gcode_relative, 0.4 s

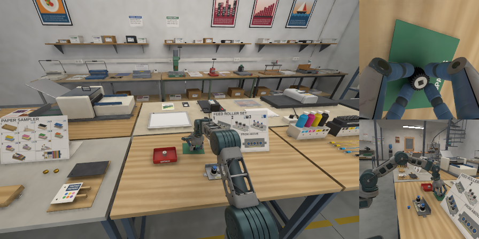R 757 -175 29, 35 0 -94, 67 -70 25, 31, tips 0 -24 158, 25 0 157, 0 25 157, -25 0 158. Base. Camera 27 138 702, 84 -24 -49, -27 -96 0

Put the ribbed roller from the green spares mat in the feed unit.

G91 G1 X-0.5 Y0.1 Z4.5 A0.0 B0.0 C0.0 S12.8
M100 (thumb) 0.0 8.9 -3.9
M100 (index) -11.0 0.0 -5.6
M100 (middle) 0.0 -11.5 -5.7
M100 (ring) 11.7 0.0 -6.4
